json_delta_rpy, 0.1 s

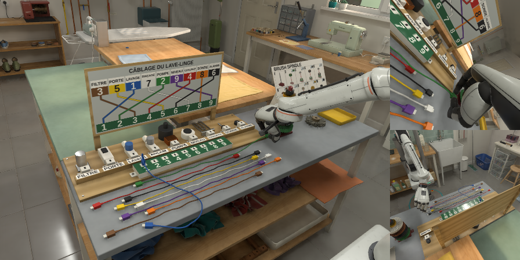R 669 -68 90, 6 -44 -90, 98 -13 13, 2, tips 24 49 155, 26 81 157, 10 63 93, -14 59 83, -31 58 75. Base. Camera -19 811 727, 70 -50 -51, -55 -83 6

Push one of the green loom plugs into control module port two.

{"arm": {"position": {"x": -21.1, "y": 7.2, "z": -4.5}, "rotation": {"roll": 0.1, "pitch": 0.3, "yaw": 1.4}, "grip": 0.00, "little": {"little_x": -1.2, "little_y": 1.0, "little_z": -2.1}}}
